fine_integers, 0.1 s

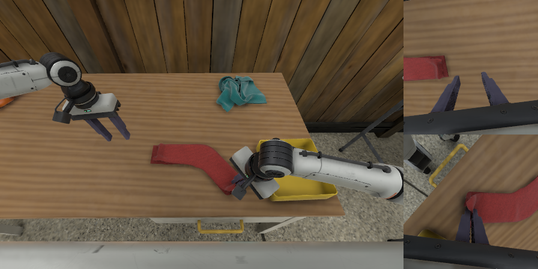R 348 -117 788, 16 12 -98, 80 57 20, 4. L 483 289 865, 0 -9 -100, -5 99 -9, 54. Base. Head 0 55. Camera 143 0 1352, 58 0 -81, 0 -100 0
34770,-11723,78803,13862,27027,2754,443,48297,28870,86491,-739,31350,-1421,5366,0,0,0,8,9521

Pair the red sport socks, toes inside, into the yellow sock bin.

35138,-11381,80196,13807,27089,2649,227,48305,28879,86485,-741,31348,-1422,5366,-7,-1,-1,8,9526
